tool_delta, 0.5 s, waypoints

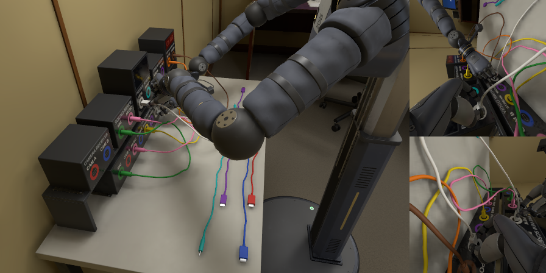R -169 621 957, -72 69 7, -11 -2 -99, 5, tips 19 34 123, 16 62 125, 7 45 63, -10 43 56, -22 42 51. L -177 507 835, -73 66 17, -24 -1 -97, 6, tips 15 -33 124, 16 -62 126, 6 -45 63, -10 -43 56, -22 -42 51. Base. Camera 673, 0 61 79, 100 0 0

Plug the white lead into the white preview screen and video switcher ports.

R495502506503501502495t501533484i507466482m500500500r500500500l501499500 L497501505500500500494t501467485i507534483m500500500r500500500l501501501 B500500500
